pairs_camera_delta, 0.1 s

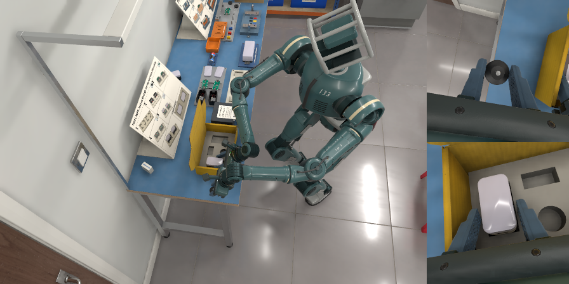R 23 94 1629, -64 29 71, 17 -85 50, 51. L 0 199 1463, -38 41 83, 17 -85 50, 32. Base. Camera 1480, -8 -52 -85

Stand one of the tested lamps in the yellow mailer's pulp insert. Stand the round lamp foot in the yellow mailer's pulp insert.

R: position x=-1 y=-4 z=-7 grip=+5 | L: position x=+0 y=+0 z=+0 grip=-32 | base forward=+0 left=+0 turn_left=+0.0
